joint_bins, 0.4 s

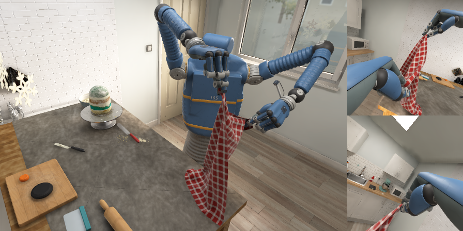R joints 162 15 25 94 -42 -2 20, 814 -86 619, 55 25 -80, 72 33 60, 0, tips 26 62 199, 30 86 201, 11 72 101, -19 69 90. L joints 147 45 24 117 54 -12 -66, 646 119 353, -4 -76 -65, -96 20 -18, 0, tips 27 -60 199, 32 -85 201, 11 -72 101, -19 -69 90. Torso joints 327. Camera 1649 -243 960, -86 -3 -50, -6 100 5

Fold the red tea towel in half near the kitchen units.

128 169 141 125 117 106 102 0 128 128 128 128 128 128 128 128 128 128 128 128 138 132 173 153 137 187 141 0 128 128 128 128 128 128 128 128 128 128 128 128 128
